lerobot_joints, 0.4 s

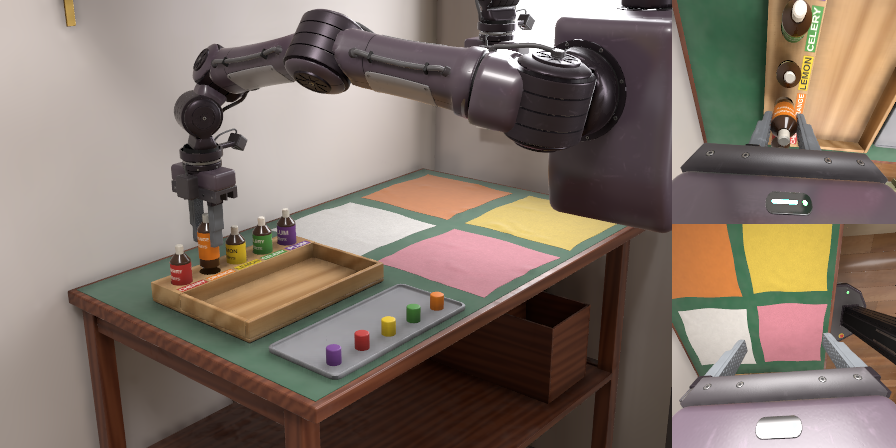R joints 151 42 -132 118 -73 38 -115, 420 -211 262, 0 0 -100, -100 -1 0, 110. L joints 102 17 -132 41 -71 36 26, 657 284 98, 0 0 -100, -100 -1 0, 33. Torso joints 683. Base. Camera -446 1172 598, 64 -70 -33, -74 -67 -3
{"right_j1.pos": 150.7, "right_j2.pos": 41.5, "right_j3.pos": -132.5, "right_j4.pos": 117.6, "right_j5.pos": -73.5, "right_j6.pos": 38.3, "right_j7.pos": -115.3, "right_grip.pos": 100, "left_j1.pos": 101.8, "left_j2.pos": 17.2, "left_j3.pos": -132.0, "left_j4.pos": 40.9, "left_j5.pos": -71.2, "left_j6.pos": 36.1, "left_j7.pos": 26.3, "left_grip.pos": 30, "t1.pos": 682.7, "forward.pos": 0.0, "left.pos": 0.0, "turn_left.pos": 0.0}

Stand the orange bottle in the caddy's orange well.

{"right_j1.pos": 150.7, "right_j2.pos": 41.5, "right_j3.pos": -132.5, "right_j4.pos": 117.6, "right_j5.pos": -73.5, "right_j6.pos": 38.3, "right_j7.pos": -115.3, "right_grip.pos": 100, "left_j1.pos": 100.7, "left_j2.pos": 17.2, "left_j3.pos": -131.8, "left_j4.pos": 40.6, "left_j5.pos": -70.4, "left_j6.pos": 35.5, "left_j7.pos": 26.6, "left_grip.pos": 0, "t1.pos": 682.7, "forward.pos": 0.0, "left.pos": 0.0, "turn_left.pos": 0.0}
